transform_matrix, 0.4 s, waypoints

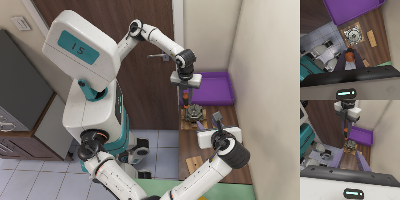R 505 -183 323, -1 77 -63, 100 0 0, 50. L 466 21 237, 0 0 -100, 90 -43 0, 29. Base. Camera 347 -581 970, -6 66 -75, 99 -8 -15
right matrix: 0.000 1.000 -0.006 0.505 0.635 0.005 0.773 -0.183 0.773 -0.004 -0.635 0.323; gripper: 0.050
left matrix: 0.428 0.904 0.004 0.466 0.904 -0.428 0.001 0.021 0.003 0.003 -1.000 0.237; gripper: 0.029
base: 0.000 0.000 0.000

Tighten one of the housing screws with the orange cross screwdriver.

right matrix: 0.001 1.000 -0.007 0.505 0.635 0.005 0.773 -0.183 0.773 -0.005 -0.635 0.323
left matrix: 0.746 0.666 -0.006 0.467 0.666 -0.746 0.004 0.022 -0.002 -0.007 -1.000 0.230; gripper: 0.000
